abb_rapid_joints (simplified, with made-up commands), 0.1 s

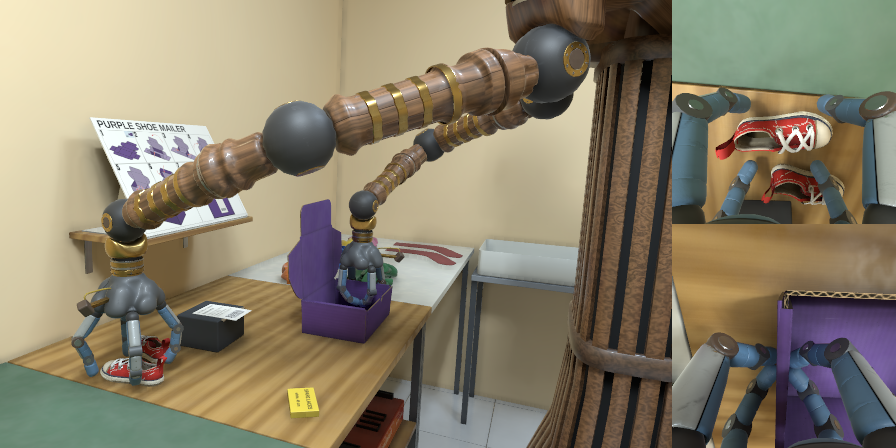R joints 40 75 -121 111 63 -69 32, 532 -129 26, 0 -2 -100, 66 75 -1, 16, tips 0 -21 171, 17 2 170, 3 14 168, -15 -8 168. L joints 45 74 -106 53 86 -68 -118, 796 476 37, -1 0 -100, 64 77 -1, 117, tips 0 68 179, 68 0 179, 0 -68 179, -68 0 179. Torso joints 401. Base. Camera 80 1184 471, 37 -91 -16, -92 -38 3
T_ROB_R: MoveAbsJ [40.3,75.1,-121.3,111.3,62.6,-68.8,31.7], v10, fine, tool0;
T_ROB_R: g_MoveTo 15.9;
T_ROB_R: Set_thumb [0.0,-21.3,171.1];
T_ROB_R: Set_index [16.8,1.7,170.1];
T_ROB_R: Set_middle [3.3,14.2,168.2];
T_ROB_R: Set_ring [-14.8,-7.6,168.1];
T_ROB_L: MoveAbsJ [44.8,73.5,-105.5,53.4,85.5,-68.0,-118.2], v10, fine, tool0;
T_ROB_L: g_MoveTo 116.8;
T_ROB_L: Set_thumb [0.0,68.2,178.5];
T_ROB_L: Set_index [68.3,0.0,178.7];
T_ROB_L: Set_middle [0.0,-68.2,178.5];
T_ROB_L: Set_ring [-68.1,0.0,178.6];
Set_torso [401.2];
Set_base [0.0,0.0,0.0];

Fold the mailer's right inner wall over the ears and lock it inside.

T_ROB_R: MoveAbsJ [40.4,75.4,-121.0,111.6,62.7,-69.1,31.8], v20, fine, tool0;
T_ROB_R: g_MoveTo 36.1;
T_ROB_R: Set_thumb [0.0,-34.3,175.1];
T_ROB_R: Set_index [32.8,0.7,175.1];
T_ROB_R: Set_middle [1.3,30.2,174.2];
T_ROB_R: Set_ring [-31.8,-3.6,174.2];
T_ROB_L: MoveAbsJ [44.2,72.2,-105.4,51.8,84.7,-67.0,-118.8], v150, fine, tool0;
T_ROB_L: g_MoveTo 111.3;
T_ROB_L: Set_thumb [0.0,65.5,178.5];
T_ROB_L: Set_index [66.3,0.0,178.7];
T_ROB_L: Set_middle [0.0,-66.2,178.5];
T_ROB_L: Set_ring [-66.1,0.0,178.6];
Set_base [-0.2,0.0,0.0];
